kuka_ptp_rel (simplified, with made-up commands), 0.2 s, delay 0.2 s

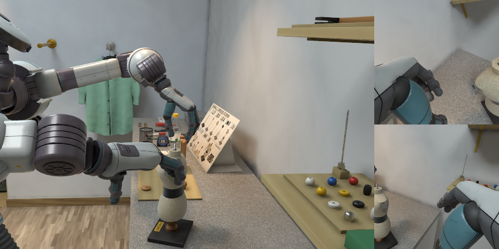R joints -16 98 40 98 140 -44 -22, 679 -447 324, 9 52 -85, 88 35 31, 119, tips 21 -14 152, 30 130 154, 6 130 155. L joints 126 39 -92 112 69 -80 71, 715 49 308, 0 0 -100, -100 7 0, 39, tips 21 -28 153, 34 -87 155, 9 -87 155. Torso joints 493. Base. Camera 804 -1164 660, -5 97 -25, 100 7 5

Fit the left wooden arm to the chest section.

R: PTP_REL {A1 -0.08, A2 -0.12, A3 -0.05, A4 -0.01, A5 0.03, A6 -0.03, A7 -0.13}
L: PTP_REL {A1 -0.55, A2 5.08, A3 -0.65, A4 1.13, A5 -0.16, A6 2.07, A7 -3.51}
L: GRIP(37.9)
